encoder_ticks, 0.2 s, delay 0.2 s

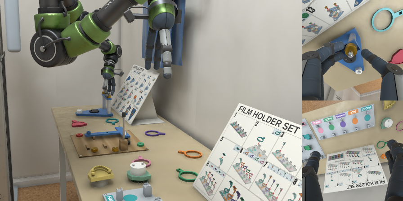R joints 38 -4 135 -35 -105 -138, 301 -469 393, 0 1 -100, 14 99 1, 126, tips 0 -75 146, 12 74 147, -12 74 147. L joints 45 32 39 6 -109 10, 422 555 125, 0 3 -100, -58 -82 -3, 33, tips 0 25 145, 12 -24 146, -12 -24 146. Torso joints 831. Base. Camera 17 -1170 481, 35 91 -22, 94 -35 3
2483,1998,3588,1650,849,483,126,0,-75,146,12,74,147,-12,74,147,2565,2409,2495,2112,807,2157,33,0,25,145,12,-24,146,-12,-24,146,831,0,0,2048

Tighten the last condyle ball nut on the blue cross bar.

2482,1999,3588,1649,849,483,126,0,-75,146,12,74,147,-12,74,147,2628,2319,2642,2424,944,2701,33,0,25,145,12,-23,146,-12,-25,146,831,0,0,2048
